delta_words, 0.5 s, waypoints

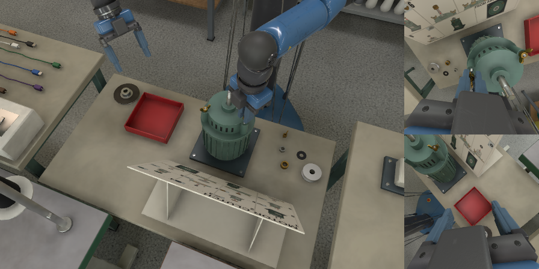R -209 612 600, 30 87 -40, -80 0 -59, 80. L 96 652 437, 0 100 0, -61 0 79, 12. Base. Camera 914, -2 86 50, 100 3 0

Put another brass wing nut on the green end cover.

R right 0 L down 11 away 1 tipaway 0 close 12 B500500500
